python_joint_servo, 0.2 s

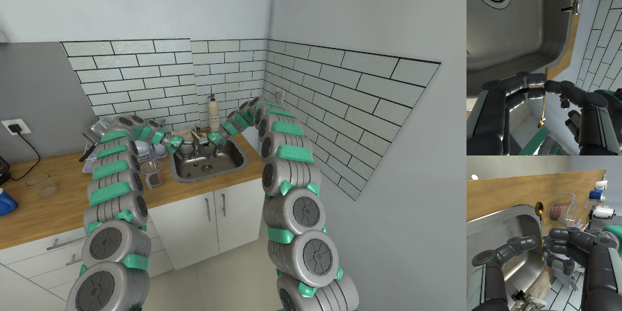R joints -10 18 12 12 36 29 -103, 750 -26 285, 0 77 -64, 0 64 77, 15, tips 0 -18 130, 12 15 131, -12 14 131. L joints -15 24 13 3 43 34 87, 809 -1 251, -3 -77 -64, 3 -64 77, 0, tips 0 9 130, 12 -5 130, -12 -5 130. Camera 35 -20 797, 78 -19 -60, -23 -97 0
right.servo_j([-0.174, 0.310, 0.203, 0.201, 0.624, 0.509, -1.795])
right.gripper.move(0.015)
right.move_thumb(0.000, -0.018, 0.130)
right.move_index(0.012, 0.015, 0.131)
right.move_middle(-0.012, 0.014, 0.131)
left.servo_j([-0.263, 0.421, 0.225, 0.058, 0.744, 0.587, 1.525])
left.gripper.move(0.000)
left.move_thumb(0.000, 0.009, 0.130)
left.move_index(0.012, -0.005, 0.130)
left.move_middle(-0.012, -0.005, 0.130)

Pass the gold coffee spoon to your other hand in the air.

right.servo_j([-0.145, 0.309, 0.213, 0.176, 0.606, 0.548, -1.765])
right.gripper.move(0.047)
right.move_thumb(0.000, -0.036, 0.133)
right.move_index(0.012, 0.034, 0.133)
right.move_middle(-0.012, 0.033, 0.133)
left.move_thumb(0.000, 0.004, 0.127)
left.move_index(0.012, -0.002, 0.129)
left.move_middle(-0.012, -0.002, 0.129)
